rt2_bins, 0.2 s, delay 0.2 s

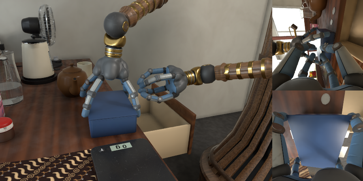R 830 -29 275, 12 2 -99, -64 77 -7, 195, tips 0 -123 170, 122 1 171, 0 122 171, -122 0 171. L 684 -53 315, 99 -9 -15, -17 -69 -70, 29, tips 0 25 179, 24 0 179, 0 -24 179, -24 0 179. Camera 989 674 611, -33 -87 -36, -94 35 2

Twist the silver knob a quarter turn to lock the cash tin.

0 128 128 132 128 128 128 5 128 131 129 123 127 128 126 123 128 133 129 128 128 128 128 128 128 128 217 128 128 128 128 128 128 128 128 128 128 128 128
